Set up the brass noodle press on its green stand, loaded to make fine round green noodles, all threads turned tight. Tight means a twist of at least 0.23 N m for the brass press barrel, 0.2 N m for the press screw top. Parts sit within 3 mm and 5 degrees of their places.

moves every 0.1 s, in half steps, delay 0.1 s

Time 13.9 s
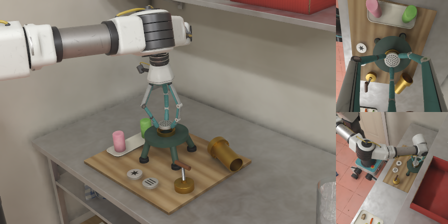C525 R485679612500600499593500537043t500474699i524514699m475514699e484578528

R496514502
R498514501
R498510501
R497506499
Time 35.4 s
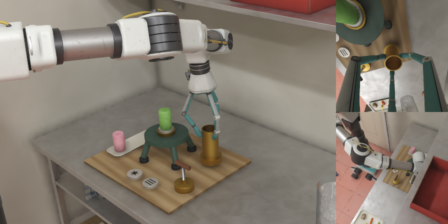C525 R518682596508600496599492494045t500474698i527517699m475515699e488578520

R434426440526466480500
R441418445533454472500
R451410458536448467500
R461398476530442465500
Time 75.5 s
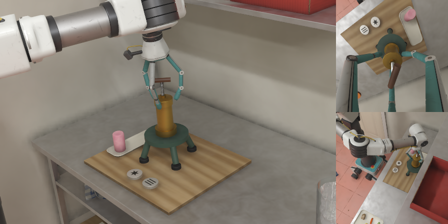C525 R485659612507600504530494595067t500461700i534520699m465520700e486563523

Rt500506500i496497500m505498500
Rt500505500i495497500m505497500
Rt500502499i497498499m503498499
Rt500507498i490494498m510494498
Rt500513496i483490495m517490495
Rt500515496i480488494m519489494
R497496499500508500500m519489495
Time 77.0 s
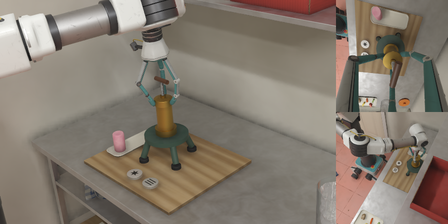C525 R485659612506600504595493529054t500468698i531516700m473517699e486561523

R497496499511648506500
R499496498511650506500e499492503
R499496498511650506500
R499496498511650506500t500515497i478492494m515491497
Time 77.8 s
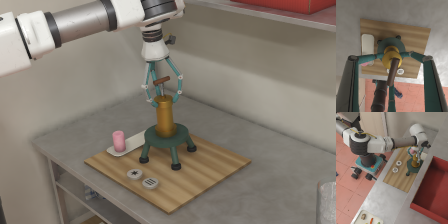C525 R485659612506600504524502403054t500466699i530516699m472515698e485559524

R498498496511648506500
R498498496511650504500i481491495e496484502
R498498496511650504500
R497498497511650504500i483491495m519493496
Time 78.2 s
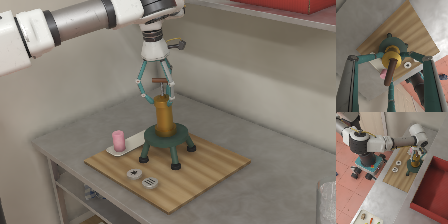C525 R485659612506600504446507416054t500466699i528516699m470514699e485557525

R497498497511648504500
R497498497509648505500
R497498497509648505500i483489496m520493496e492482508
R497498497509648505500
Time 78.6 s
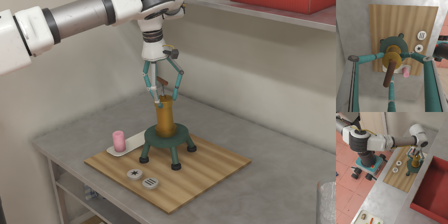C525 R485659612506600504402507483054t500467699i528517698m470515699e484555525

R497498497511648506500
R497498497511648506500m520491495
R495498498511648506500
R495498498509642505500
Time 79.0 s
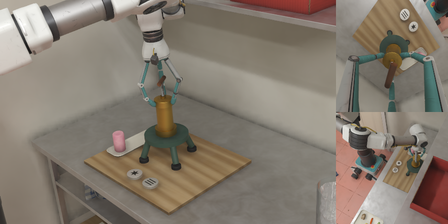C525 R485659612506600504420502560054t500468699i529517699m470517700e483552526

R495498498506604504500
hold
R496498500t500512498i482487495m520489494
R496498500502508499500
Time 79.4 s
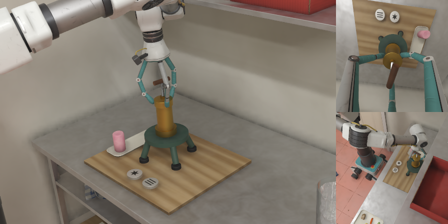C525 R485659612506600504470498595054t500469698i529518699m470518700e482550527

hold
hold
hold
R496498500501498497500t500506499i491494498m510494498
R496498500501494497500t500499500i500500501m501500500
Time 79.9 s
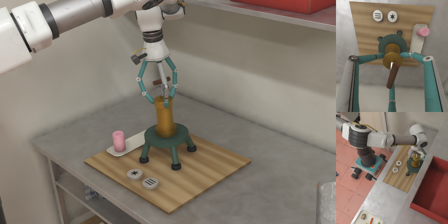C525 R485659612506600504473498596054t500469699i529517699m471517700e482550527

R496498500499482498500i501500500m499501500
R497498499499466498500t500499500i501500500m499501500
R497498499497434497500t500498500i502501500m499501500
R498498501494404496500t500497500i502501500m499501500e505512496
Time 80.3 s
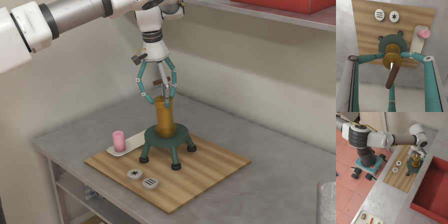C525 R485659612506600504466498594058t500467699i531518699m468518700e482550527

R496498502491380495500t500496500i503502500m497502500
R496498502490370493500i502501500
R496498500490364493500t500498500
R497496499492364492500t500498500
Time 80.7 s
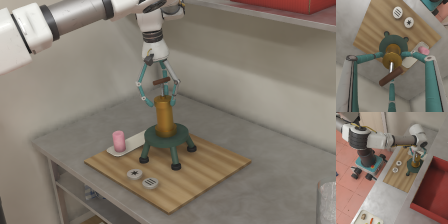C525 R485659612506600504420502560064t500463699i534520699m466520700e483552527

R497496499492364492500m500500499
R497496499490364493500t500498501
R496498500490364493500i501500500
R498498501491370495500e504516498
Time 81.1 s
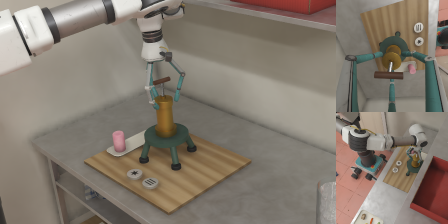C525 R485659612507600504401507490066t500461699i534520699m465520699e484554525

R498498501494404496500
hold
hold
hold
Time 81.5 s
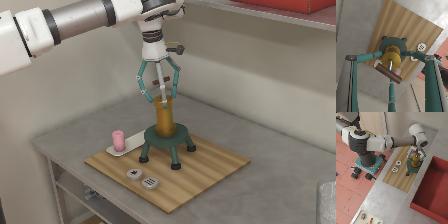C525 R485659612506600504423508437067t500460700i534520699m465520699e485556525

hold
hold
Rt500505500i496498500m504498500
hold
Rt500505500i496498500m504498500
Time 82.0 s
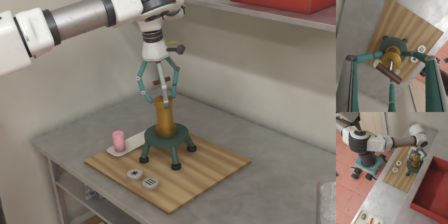C525 R485659612506600504425508435065t500461700i534520699m466520699e485556525

Rt500501500i496498500m504498500
Ri496498500m504497500
Rt500504499
Rt500510498i491494498m510494498
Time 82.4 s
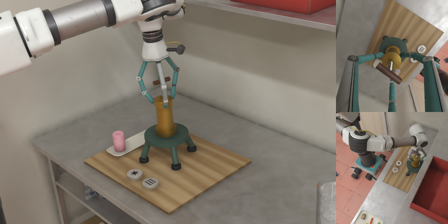C525 R485659612506600504425508435057t500464700i529517699m470518700e485556525

Rt500516496i484490495m517490495
R496498500502520499500t500517496i483489495m519489495
R496498500503554501500
R496498500506588504500t500515497m518488495
R497498499507610506500i483490495
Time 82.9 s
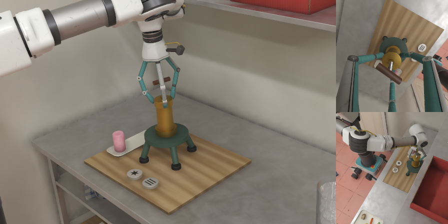C525 R485659612507600504419508442054t500466699i528516699m471518699e484556525

R497498499509620505500
R497498499509622505500
R497498499508616503500e495486504
R497498499506602504500
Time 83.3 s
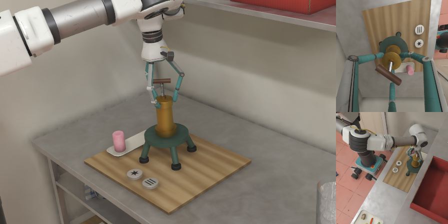C525 R485659612506600504400506500054t500466699i527516699m471518699e484554526

R497498499506588504500m518486495
R497498499506580504500
R499496498506578504500i481493496m516483495
R500496500507578501500i481497496m514479494
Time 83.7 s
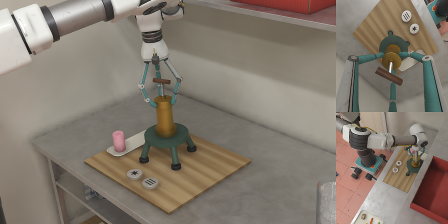C525 R485660612506600504414504550053t500467699i528512698m473522699e483552527

R500496500505566502500i480499496m512476494
R500496500504544500500i479500496m512475494
Ri479501496m511474494
Rt500512497i477502495m515479494
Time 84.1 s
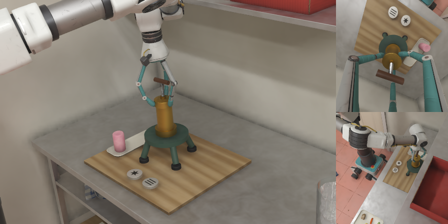C525 R485659612507600504437501577053t500468699i529512698m470519699e483551527

hold
Ri476503496
Rt500509498i485497497m513487496
R498496501t500503499i494500499m504494499
Rt500499500i500499500m499500500
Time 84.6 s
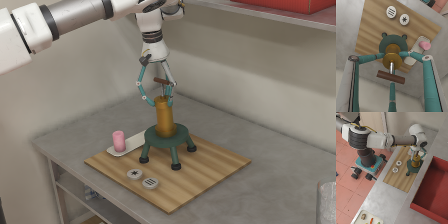C525 R485659612507600505439500579054t500468698i530513699m470520699e483551526

Rt500499500i501500500m498500500
R496492502t500498500i501501500m498500500
R496476502t500498500i501501500m498501500
R496454500502498499500t500494500i504504500m495502500
